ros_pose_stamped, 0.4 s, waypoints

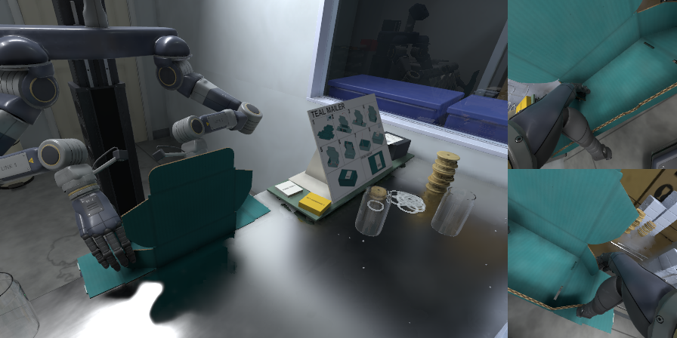R 470 -165 795, 1 17 -99, 100 -6 0, 95, tips 15 -4 124, 20 108 122, 4 104 125, -13 106 122, -28 103 102. L 453 71 771, -12 1 -99, -99 5 12, 96, tips 16 20 119, 21 -113 120, 4 -114 121, -12 -114 118, -29 -111 97. Base. Camera 1018 -271 1275, -63 60 -49, 67 74 5
right_pose: {position: {x: 0.4705, y: -0.1653, z: 0.7955}, orientation: {x: -0.726, y: -0.683, z: -0.063, w: 0.059}}
right_gripper: {position: 0.0952}
right_thumb: {thumb_x: 0.0147, thumb_y: -0.0043, thumb_z: 0.1243}
right_index: {index_x: 0.0205, index_y: 0.1078, index_z: 0.1218}
right_middle: {middle_x: 0.0043, middle_y: 0.1041, middle_z: 0.1250}
right_ring: {ring_x: -0.0126, ring_y: 0.1061, ring_z: 0.1220}
right_little: {little_x: -0.0276, little_y: 0.1033, little_z: 0.1025}
left_pose: {position: {x: 0.4526, y: 0.0714, z: 0.7708}, orientation: {x: 0.689, y: -0.722, z: -0.045, w: 0.038}}
left_gripper: {position: 0.0960}
left_thumb: {thumb_x: 0.0161, thumb_y: 0.0195, thumb_z: 0.1188}
left_index: {index_x: 0.0209, index_y: -0.1127, index_z: 0.1201}
left_middle: {middle_x: 0.0041, middle_y: -0.1137, middle_z: 0.1211}
left_ring: {ring_x: -0.0125, ring_y: -0.1143, ring_z: 0.1175}
left_little: {little_x: -0.0286, little_y: -0.1108, little_z: 0.0972}
base: {forward: 0.0000, left: 0.0000, turn_left: 0.000}

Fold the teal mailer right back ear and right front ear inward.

right_pose: {position: {x: 0.4790, y: -0.1392, z: 0.7959}, orientation: {x: -0.720, y: -0.681, z: -0.098, w: 0.091}}
right_gripper: {position: 0.0692}
right_thumb: {thumb_x: 0.0164, thumb_y: 0.0110, thumb_z: 0.1270}
right_index: {index_x: 0.0207, index_y: 0.0970, index_z: 0.1265}
right_middle: {middle_x: 0.0043, middle_y: 0.0942, middle_z: 0.1256}
right_ring: {ring_x: -0.0125, ring_y: 0.0962, ring_z: 0.1220}
right_little: {little_x: -0.0276, little_y: 0.0969, little_z: 0.1062}
left_pose: {position: {x: 0.4504, y: 0.0720, z: 0.7588}, orientation: {x: 0.685, y: -0.723, z: -0.063, w: 0.058}}
left_thumb: {thumb_x: 0.0153, thumb_y: 0.0202, thumb_z: 0.1190}
left_middle: {middle_x: 0.0030, middle_y: -0.1140, middle_z: 0.1236}
left_ring: {ring_x: -0.0085, ring_y: -0.1173, ring_z: 0.1155}
